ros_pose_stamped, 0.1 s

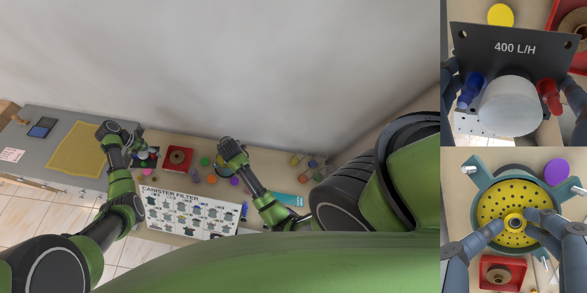R 444 -138 144, 0 0 -100, -99 17 0, 22, tips 0 -20 145, 12 19 146, -12 20 146. L 554 256 142, 0 0 -100, -27 -96 0, 113, tips 0 64 146, 12 -66 147, -12 -66 147. Base. Head -14 63. Camera 96 -14 984, 44 -11 -89, -25 -97 0
right_pose: {position: {x: 0.4436, y: -0.1375, z: 0.1442}, orientation: {x: 0.644, y: -0.765, z: 0.000, w: 0.001}}
right_gripper: {position: 0.0225}
right_thumb: {thumb_x: 0.0000, thumb_y: -0.0200, thumb_z: 0.1451}
right_index: {index_x: 0.0115, index_y: 0.0190, index_z: 0.1462}
right_middle: {middle_x: -0.0115, middle_y: 0.0201, middle_z: 0.1464}
left_pose: {position: {x: 0.5540, y: 0.2556, z: 0.1424}, orientation: {x: -0.991, y: 0.136, z: 0.000, w: 0.002}}
left_gripper: {position: 0.1131}
left_thumb: {thumb_x: 0.0000, thumb_y: 0.0639, thumb_z: 0.1459}
left_index: {index_x: 0.0115, index_y: -0.0664, index_z: 0.1469}
left_middle: {middle_x: -0.0115, middle_y: -0.0663, middle_z: 0.1466}
base: {forward: 0.0000, left: 0.0000, turn_left: 0.000}
head: {pan: -0.250, tilt: 1.097}

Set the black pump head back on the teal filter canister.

right_pose: {position: {x: 0.4432, y: -0.1379, z: 0.1577}, orientation: {x: 0.644, y: -0.765, z: 0.000, w: 0.001}}
right_gripper: {position: 0.0402}
right_thumb: {thumb_x: 0.0000, thumb_y: -0.0320, thumb_z: 0.1451}
right_index: {index_x: 0.0115, index_y: 0.0310, index_z: 0.1462}
right_middle: {middle_x: -0.0115, middle_y: 0.0321, middle_z: 0.1464}
left_pose: {position: {x: 0.5369, y: 0.2017, z: 0.1766}, orientation: {x: -0.989, y: 0.149, z: 0.000, w: 0.002}}
left_gripper: {position: 0.0981}
left_thumb: {thumb_x: 0.0000, thumb_y: 0.0181, thumb_z: 0.1449}
left_index: {index_x: 0.0115, index_y: -0.0311, index_z: 0.1490}
left_middle: {middle_x: -0.0115, middle_y: -0.0311, middle_z: 0.1487}
base: {forward: 0.0000, left: -0.0001, turn_left: 0.000}
head: {pan: -0.249, tilt: 1.097}
